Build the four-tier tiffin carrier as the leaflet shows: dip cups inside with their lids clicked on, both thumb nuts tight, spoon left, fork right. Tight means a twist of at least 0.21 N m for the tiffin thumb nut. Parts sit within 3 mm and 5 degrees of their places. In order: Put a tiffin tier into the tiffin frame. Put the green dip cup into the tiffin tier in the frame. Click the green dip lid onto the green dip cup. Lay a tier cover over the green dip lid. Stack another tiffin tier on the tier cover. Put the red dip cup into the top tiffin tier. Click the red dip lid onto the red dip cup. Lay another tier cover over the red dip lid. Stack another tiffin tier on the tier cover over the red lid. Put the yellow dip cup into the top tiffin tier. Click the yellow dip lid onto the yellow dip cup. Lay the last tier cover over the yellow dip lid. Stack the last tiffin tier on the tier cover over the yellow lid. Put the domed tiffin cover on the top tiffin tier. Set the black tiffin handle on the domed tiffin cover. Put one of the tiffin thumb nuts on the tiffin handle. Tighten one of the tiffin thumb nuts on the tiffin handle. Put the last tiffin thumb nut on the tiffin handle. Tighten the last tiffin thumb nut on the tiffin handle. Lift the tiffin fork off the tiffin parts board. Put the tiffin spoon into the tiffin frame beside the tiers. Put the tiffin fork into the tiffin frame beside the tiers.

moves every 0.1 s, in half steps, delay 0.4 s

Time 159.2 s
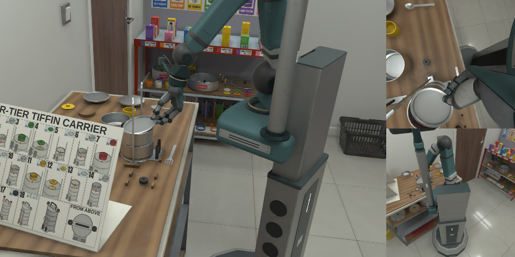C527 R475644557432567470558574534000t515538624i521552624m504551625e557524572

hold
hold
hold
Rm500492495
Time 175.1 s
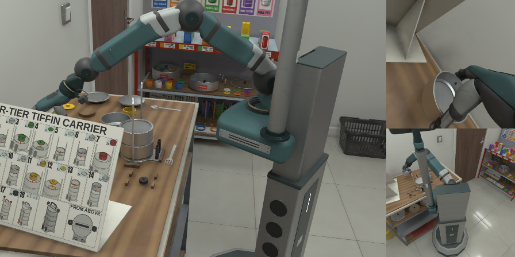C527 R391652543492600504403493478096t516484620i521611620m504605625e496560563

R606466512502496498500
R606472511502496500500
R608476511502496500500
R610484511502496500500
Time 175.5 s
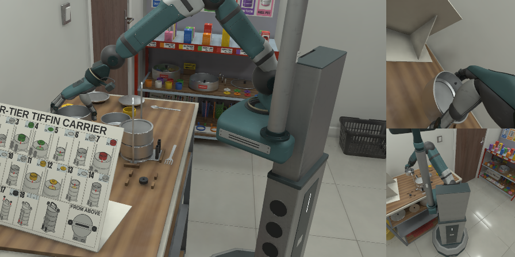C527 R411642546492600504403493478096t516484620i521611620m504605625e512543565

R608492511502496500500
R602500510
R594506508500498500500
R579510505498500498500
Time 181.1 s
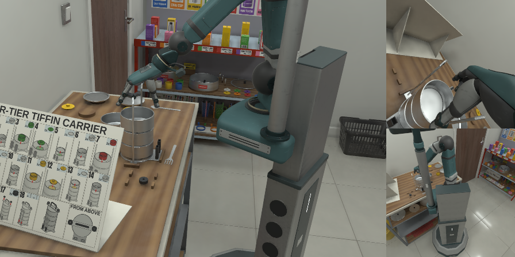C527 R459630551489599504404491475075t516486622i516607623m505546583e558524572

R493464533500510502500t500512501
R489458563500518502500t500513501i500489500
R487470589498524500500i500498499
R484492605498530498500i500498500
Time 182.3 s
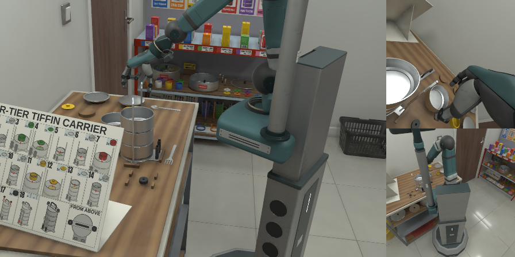C527 R453628583493600503401493508048t515502625i515586625m506543574e556525575

R476570593498520498500t500492499
R474570591498518498500
R473570588498516498500
R473562578500514500500
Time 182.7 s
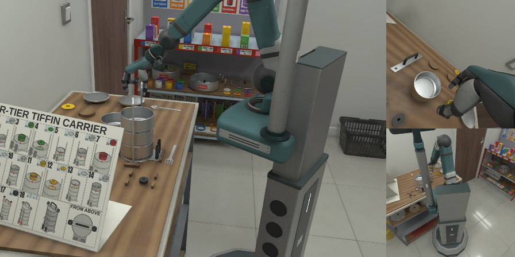C527 R449641602497600502403497526032t515513625i515578626m506543572e541528581

R478552565500510500500
R487532542502506500500
R496514520
hold
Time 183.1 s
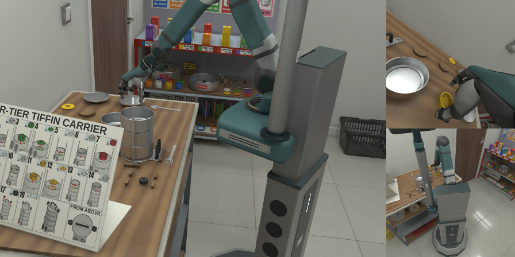C527 R443655620500600500408500538045t516506624i515588626m506544574e526536590

hold
hold
hold
hold
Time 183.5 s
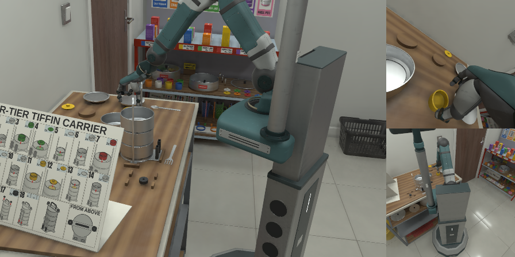C527 R440662628500600500409500543045t516506624i515588626m506544574e519541596

R502522500500502500500
R502542502
R502546502
R500532502500500500500
R500516500
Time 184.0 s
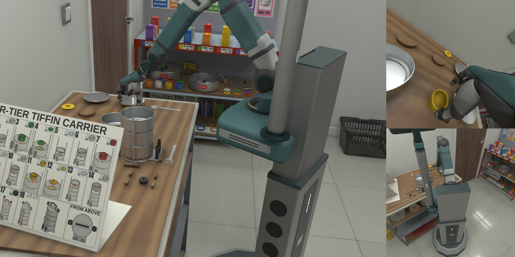C527 R440662629499600500410499543045t516506624i515588626m506544574e518542596

hold
hold
Rt500506500i500496500
R502500500
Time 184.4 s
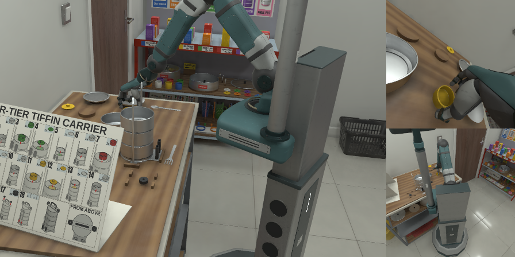C527 R440670629500600500410500543045t516506624i515588626m506544574e515545598

Rt500506500i500496500
R500500500t500505500i500496500
Ri500496500
Rt500503500i500495500
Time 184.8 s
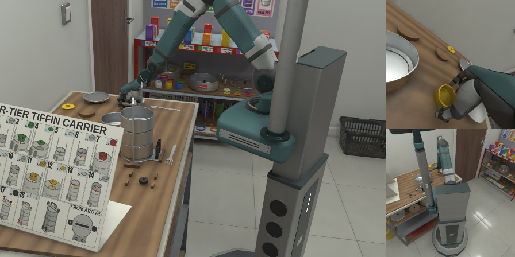C527 R440670629500600500410500543040t515509624i515585626m506544574e514546598

Rt500503500i500495500
Rt500503500i500495500
Rt500499500i500499500
Rt500503500i500497500
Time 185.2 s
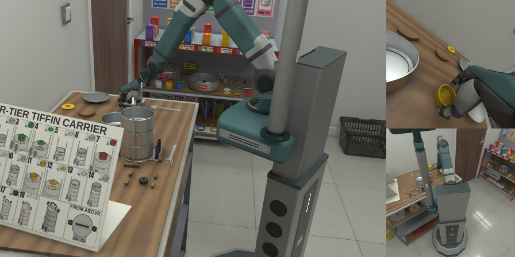C527 R440670629500600500410500543034t515514624i515581626m506544574e514546598

Rt500507499i500493499m500500497
Rt500508499
Rt501509499i501492499m500500497
Ri501492499m500500497
Rm500500497
Rm500500497
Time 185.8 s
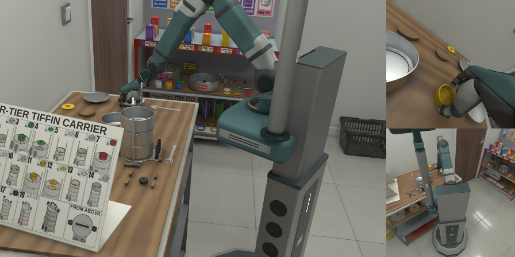C527 R440670629500600500410500543030t515515624i515577625m506544572e514546598

Rt500509499m500500497
R500498500
R500484498m500500497
R500468490498498498500
R501448467496492491500m500500497
R498436442495486485500
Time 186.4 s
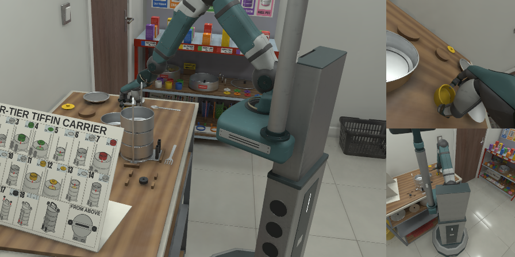C527 R440670629500600500410500543030t515515624i515577625m506544568e514546598

R494430423496480483500
R492430412496478483500m500501499
R489432408497474485500
R490434404501472488500
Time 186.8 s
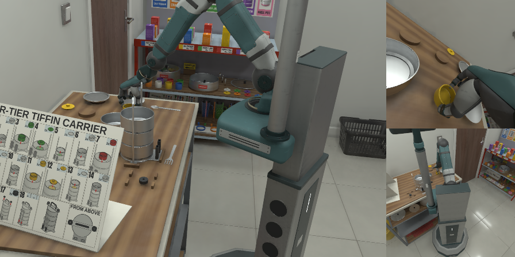C527 R441665626502600499409502541030t515516624i515577625m506544565e517542596

R491438400502470492500
R493440398503470495500
R498442397502472498500
R504444395502472502500
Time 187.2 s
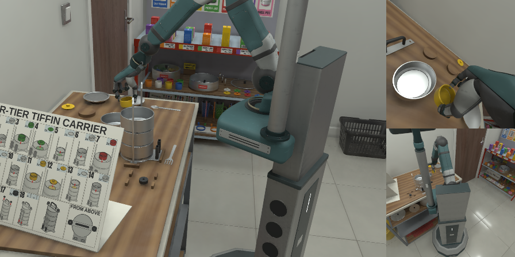C527 R440649607515599499404515524030t515516624i515577625m506545563e526535585

R513452392501474506500
R523460392500476508500
R533472405498482510500
R536482416496488511500
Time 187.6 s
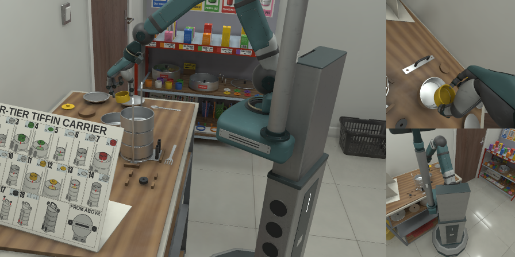C527 R439638590517598504402517507030t515516624i515577625m506545563e531532579

R540494429494492509500
R542502437492494509500
R544506446492498507500
R543508452490500506500
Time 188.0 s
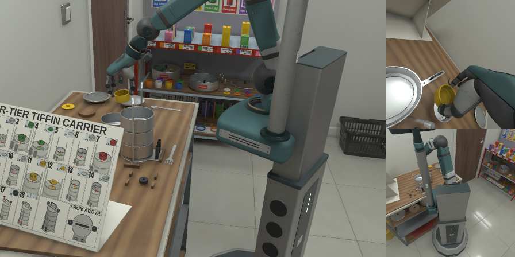C527 R443630571511599507401511490030t515516624i515577625m506545563e541528574

R542510458490500506500
R536512465493500505500
R523508478
R508502491498500500500t502509499
